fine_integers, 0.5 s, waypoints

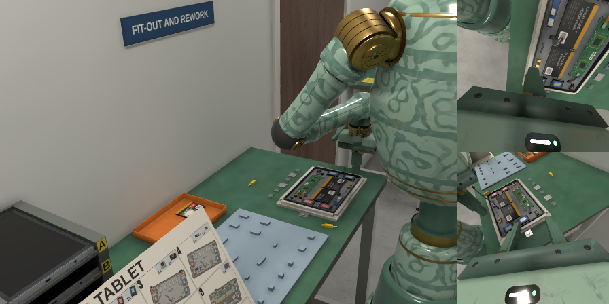R 454 27 105, -27 82 -51, 95 32 0, 50. L 284 73 83, 1 1 -100, 76 65 1, 0. Base. Camera -778 769 717, 88 -23 -41, -28 -96 -5
45400,2736,10472,-12809,-17790,-7390,5043,28386,7347,8300,13047,28487,178,0,0,0,0

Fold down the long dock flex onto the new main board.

45394,2763,10468,-12815,-17795,-7391,5043,24123,11254,8427,13075,28525,137,0,22,-2,1
